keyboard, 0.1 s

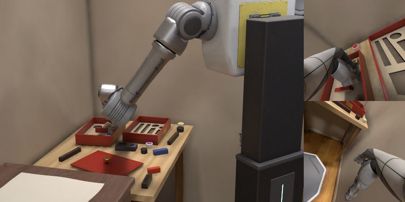R 455 753 1793, 11 99 -8, -76 13 63, 104, tips 9 -10 133, 25 112 135, 7 113 135, -11 113 131. L -193 680 1869, -1 100 4, 7 4 -100, 11, tips 16 -32 134, 16 -69 136, 7 -49 67, -12 -47 60. Base. Camera 1519, -1 29 96, 100 2 0

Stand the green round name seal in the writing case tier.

-
